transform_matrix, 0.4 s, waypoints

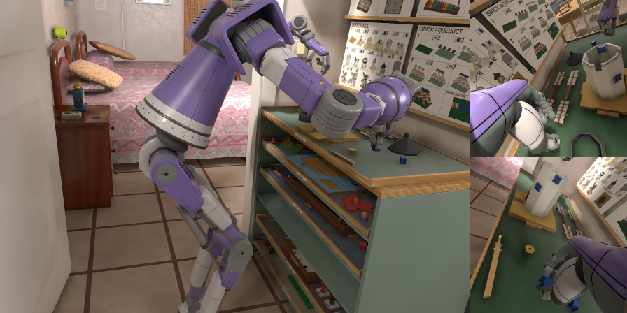R 482 -247 875, 0 0 -100, 43 90 0, 11, tips 15 34 124, 24 59 125, 6 60 125, -10 40 59. L 531 277 1025, 0 0 -100, -70 72 0, 26, tips 15 -27 124, 23 -67 125, 6 -67 125, -10 -40 66. Base. Camera -307 -1200 1235, 30 89 -35, 95 -30 5
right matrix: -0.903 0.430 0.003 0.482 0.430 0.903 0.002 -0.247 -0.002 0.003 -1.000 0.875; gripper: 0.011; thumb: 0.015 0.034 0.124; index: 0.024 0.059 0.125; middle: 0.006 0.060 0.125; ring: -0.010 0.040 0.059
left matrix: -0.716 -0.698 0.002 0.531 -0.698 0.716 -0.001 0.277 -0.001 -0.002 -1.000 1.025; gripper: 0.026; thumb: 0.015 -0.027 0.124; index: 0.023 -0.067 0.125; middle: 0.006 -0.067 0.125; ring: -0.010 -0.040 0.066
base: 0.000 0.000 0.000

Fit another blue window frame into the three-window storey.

right matrix: -0.942 0.337 -0.002 0.482 0.337 0.942 0.003 -0.167 0.003 0.002 -1.000 0.939; gripper: 0.000; thumb: 0.016 0.045 0.121; index: 0.023 0.054 0.123; middle: 0.006 0.057 0.123; ring: -0.010 0.041 0.057
left matrix: -0.718 -0.696 0.004 0.531 -0.696 0.718 0.001 0.278 -0.003 -0.002 -1.000 1.025; thumb: 0.015 -0.026 0.124; index: 0.023 -0.068 0.125
base: -0.001 0.000 0.000
